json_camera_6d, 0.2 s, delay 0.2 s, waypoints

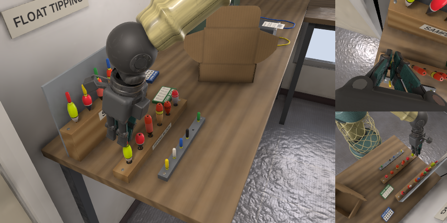R -110 51 614, -22 68 70, 47 -55 69, 7. Camera 1333, -3 -78 -62
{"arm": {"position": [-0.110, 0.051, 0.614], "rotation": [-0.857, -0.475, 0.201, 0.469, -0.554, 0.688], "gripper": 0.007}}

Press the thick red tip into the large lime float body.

{"arm": {"position": [-0.110, 0.054, 0.617], "rotation": [-0.860, -0.468, 0.205, 0.469, -0.562, 0.681], "gripper": 0.022}}
